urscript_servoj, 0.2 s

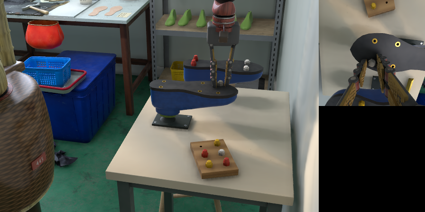R joints -36 41 13 74 0 52 -73, 606 415 156, 0 0 -100, -95 -32 0, 25. Torso joints 261. Camera 907 -718 697, -36 80 -48, 92 40 -3
servoj([-0.6236, 0.7155, 0.2217, 1.2973, -0.0015, 0.9025, -1.2718])
rq_move(207)
set_torso([0.261])

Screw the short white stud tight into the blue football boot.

servoj([-0.6230, 0.7155, 0.2217, 1.2977, -0.0021, 0.9038, -1.2724])
rq_move(255)
